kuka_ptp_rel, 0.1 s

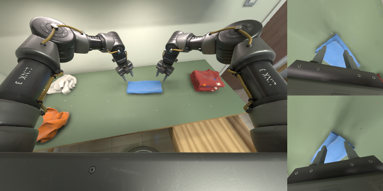R joints 99 10 -122 65 -55 21 10, 661 -131 871, 8 15 -99, -63 -76 -17, 56. L joints 100 8 -125 65 -52 23 13, 661 115 870, 8 -15 -99, 62 -76 17, 56. Torso joints 699. Base. Head 0 54. Camera 123 0 1385, 58 0 -81, 0 -100 0

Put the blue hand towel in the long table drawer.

R: PTP_REL {A1 0.35, A2 -0.45, A3 -0.95, A4 -0.12, A5 0.29, A6 1.08, A7 -3.26}
L: PTP_REL {A1 0.34, A2 0.13, A3 -0.62, A4 0.83, A5 0.69, A6 0.43, A7 -2.93}
